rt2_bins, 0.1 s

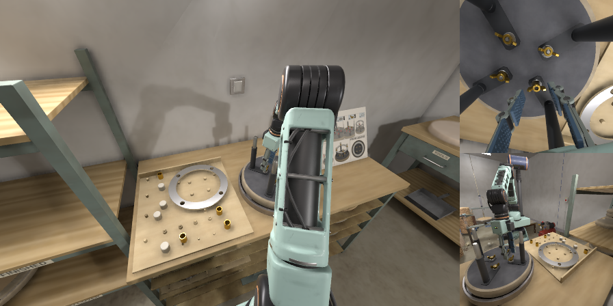R 548 -259 130, 12 3 -99, -53 85 -4, 51. Base. Camera 2 108 680, 75 -25 -61, -31 -95 0

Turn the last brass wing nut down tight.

0 126 128 128 125 124 152 161 128 128 128
